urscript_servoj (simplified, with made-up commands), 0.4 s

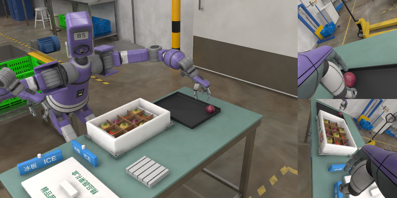R joints 146 99 -77 109 121 -93 -32, 359 -391 234, 0 1 -100, 62 78 0, 32, tips 15 23 124, 21 70 126, 4 70 126, -13 70 122. L joints 131 60 -94 74 68 -62 48, 662 434 107, 5 -5 -100, -89 -45 -3, 31, tips 15 -15 124, 15 -78 125, 6 -43 74, -10 -40 66. Torso joints 302. Base. Camera 1586 -832 905, -66 60 -46, 69 72 -4
right: servoj([2.5458, 1.7251, -1.3456, 1.9000, 2.1198, -1.6160, -0.5560])
right: rq_move(170)
right: set_thumb([0.015, 0.023, 0.124])
right: set_index([0.021, 0.070, 0.126])
right: set_middle([0.004, 0.070, 0.126])
right: set_ring([-0.013, 0.070, 0.122])
left: servoj([2.2824, 1.0542, -1.6447, 1.2946, 1.1885, -1.0737, 0.8359])
left: rq_move(174)
left: set_thumb([0.015, -0.015, 0.124])
left: set_index([0.015, -0.078, 0.125])
left: set_middle([0.006, -0.043, 0.074])
left: set_ring([-0.010, -0.040, 0.066])
set_torso([0.302])
set_base([0.000, 0.000, 0.0000])

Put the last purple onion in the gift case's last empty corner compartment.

right: servoj([2.5447, 1.7265, -1.3474, 1.9014, 2.1194, -1.6144, -0.5570])
right: rq_move(169)
left: servoj([2.2239, 0.9628, -1.6262, 1.0283, 1.1765, -1.0353, 0.8385])
left: rq_move(173)
left: set_index([0.015, -0.077, 0.125])
set_base([0.000, 0.000, 0.0001])
